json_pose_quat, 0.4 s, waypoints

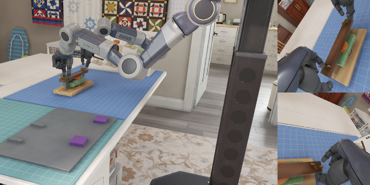R 652 -83 121, 9 6 -99, 82 -57 4, 15, tips 15 26 124, 15 67 125, 7 43 74, -10 40 66, -22 39 59. L 649 111 106, 3 -2 -100, -76 65 -4, 23, tips 15 -20 125, 15 -74 125, 7 -43 74, -10 -40 66, -21 -39 59. Base. Camera 31 1125 435, 24 -91 -32, -96 -28 6
{"right": {"position": [0.652, -0.083, 0.121], "rotation": [0.006, -0.884, -0.464, -0.054], "gripper": 0.015, "thumb": [0.015, 0.026, 0.124], "index": [0.015, 0.067, 0.125], "middle": [0.007, 0.043, 0.074], "ring": [-0.010, 0.040, 0.066], "little": [-0.022, 0.039, 0.059]}, "left": {"position": [0.649, 0.111, 0.106], "rotation": [0.008, -0.416, 0.909, -0.017], "gripper": 0.023, "thumb": [0.015, -0.020, 0.125], "index": [0.015, -0.074, 0.125], "middle": [0.007, -0.043, 0.074], "ring": [-0.010, -0.040, 0.066], "little": [-0.021, -0.039, 0.059]}, "base": [0.000, 0.000, 0.000]}

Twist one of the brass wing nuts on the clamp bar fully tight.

{"right": {"position": [0.653, -0.085, 0.119], "rotation": [0.005, -0.811, -0.584, -0.039], "gripper": 0.014, "middle": [0.007, 0.043, 0.073], "little": [-0.021, 0.039, 0.059]}, "left": {"position": [0.647, 0.111, 0.089], "rotation": [-0.002, -0.416, 0.909, 0.001], "gripper": 0.030, "index": [0.013, -0.087, 0.126], "little": [-0.021, -0.039, 0.060]}}
